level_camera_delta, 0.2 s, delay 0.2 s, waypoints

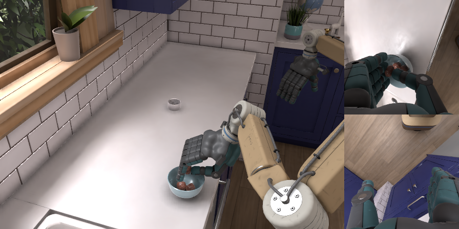R 633 740 1401, 0 100 0, -89 0 -45, 156, tips 0 -96 181, 43 93 184, 14 93 184, -14 93 184, -43 93 184. L 91 716 785, -47 88 9, 87 48 -15, 11, tips 0 -12 165, 43 -49 185, 14 -49 185, -14 -49 185, -43 -49 185. Camera 787, 1 53 85, 100 -1 0

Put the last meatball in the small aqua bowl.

R500500500500500500500 L500502500499500500489t500497498i500503500m500503500r500503500l500503500
